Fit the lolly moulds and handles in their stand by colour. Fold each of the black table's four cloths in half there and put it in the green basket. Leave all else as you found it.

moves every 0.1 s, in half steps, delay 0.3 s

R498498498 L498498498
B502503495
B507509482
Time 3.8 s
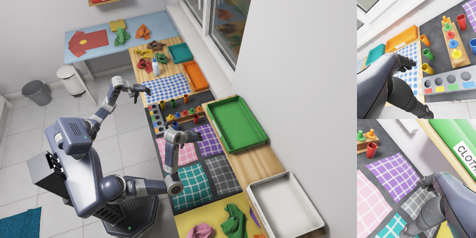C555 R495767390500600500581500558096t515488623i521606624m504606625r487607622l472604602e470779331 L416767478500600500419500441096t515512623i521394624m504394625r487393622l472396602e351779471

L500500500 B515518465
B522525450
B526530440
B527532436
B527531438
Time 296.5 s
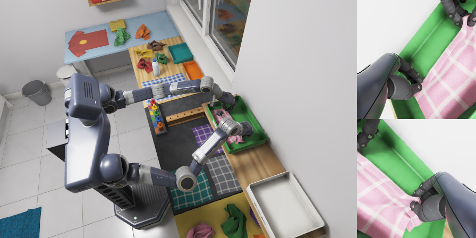C555 R564742385506600502587494549000t517544622i521557626m503550622r490543556l478542551e487726321 L551741427506600502400506505000t513455624i520443626m506442624r490457556l478458551e452721451

hold
hold
R496500498
L498500500t506469483
R500498502500498498500t501517492i499485494m502494497r500499502l500499501 L500500500500500498500t505477488i500516493m500509496r500501502l500501501
R502498504500496496500t499502499i501495497m502502500r500499504l501498505 L502498500502500496500t503495497i502506497m500504499r500501504l500501503
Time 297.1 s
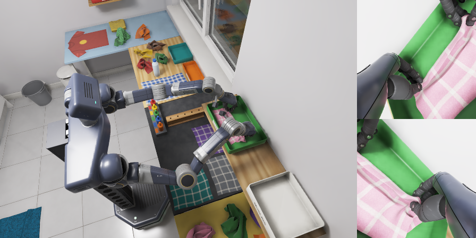C555 R567743386506600502587493549000t517544622i521557626m503550622r490543556l478542551e488725324 L553743428507600502400507505000t513455624i520443626m506442624r490457556l478458551e453720449

R500498504502496494500t498492502i502501499m502508502r500497507l501497506 L504498500502500496500t502508500i502499499m501500501r500504507l501503506
R500498504502496494500t497489503i501503500m501510503r500498508l501498507 L504498500502502496500t501510501i502497500m500500502r500502508l501502507
R502496504502494496500t496487503i501504500m502511503e502494502 L502496500502502496500t501512501i502494500m500497502
R500496506502494496500t498491501i500505500m501507501r500500502l500500502 L502496500502502494500m500496500
R500496504500496494500t500496500r500500501l500500501 L502498498502502494500i500496500m500496500l500500501
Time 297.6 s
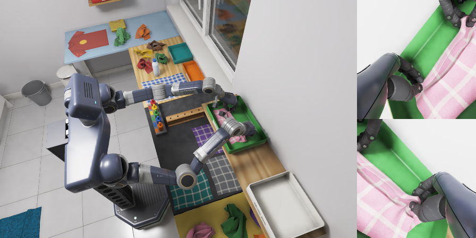C555 R568743386509600503586491550000t518543622i523558625m505552623r490541560l479540555e487726323 L555743428509600503401509505000t514458624i522444625m506442624r490459560l478460554e453720449

R500498506500496494500t500498499i500503500 L502498498502502496500i500497500m500497500
R500498506502496496500t501498500i500503501m500502500 L504496500502502496500t500502500i500497500m500496500
R500498504502494496500t500497500i500504500m500503500 L504496500502502494500t500503500i500497500
R502496504502496494500 L502498500502502494500t500503500i500497500m500497500
R502496504502496494500i500501500 L502498500502500494500
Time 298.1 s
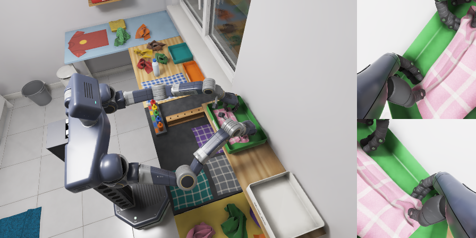C555 R570743388514599504583486555018t515530624i524563625m507563625r490540566l479539559e487726323 L557743428513599505401513508018t515470625i524437625m506437626r490460566l478461559e453721449

R502498504502498494500 L504498500502500494500
R504498502502500492500 L504498502502500494500
R504498502502500492500 L504498504502500492500t500499500i500501500
R504498502502500492500i500499500m500499500 L502498504502500492500m500501500e498500506
R504498502502500494500 L502500502502500492500
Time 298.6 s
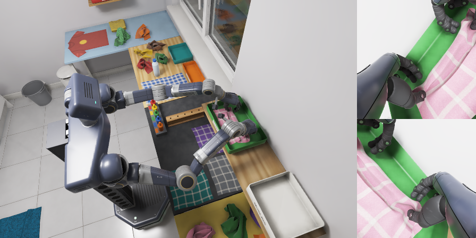C555 R571743389518598506580482557024t515528624i524566625m507566625r490540566l479539559e487727322 L559742428518598506402518509024t515473625i524434625m506434625r490460566l478461559e453722449

R504498502504500494500t500502500 L504496502502500492500t500498500
R504498502504500492500t500501500 L504498504502500494500t500499500
R504498500502500492500i500499500m500499500 L504498504504500494500t500499500m500501500
R504498502502500492500 L504498502504500492500i500501500
R504494502502500492500 L502494502502500492500
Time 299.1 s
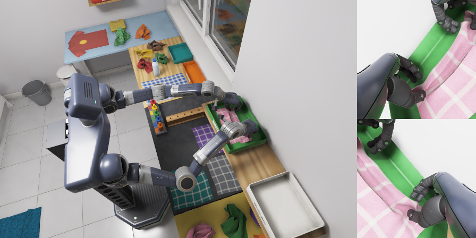C555 R573742390524597508579476557023t515528624i524565626m507565625r490540566l479539559e487729322 L561742428525597508403524509022t515472625i524434625m506434625r490460566l478461559e452723451

R502482500 L498484502
R498472500500500500500 L496474500500500500500
R494468500500500502500 L496468498500500502500
R494468500500500504500 L496466498498500502500
R496468500 L496468498498500502500
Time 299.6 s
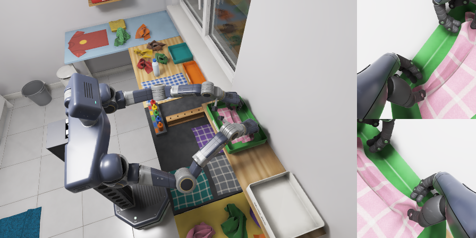C555 R576740390531595509577470556021t515529624i524564626m507564625r490540566l479539559e487729321 L563740429530595509405529510021t515471625i524435625m506435625r490460566l478461559e451723451

R494472500498500502500 L494472500500500502500
R496482500 L494484500500500502500
hold
hold
hold
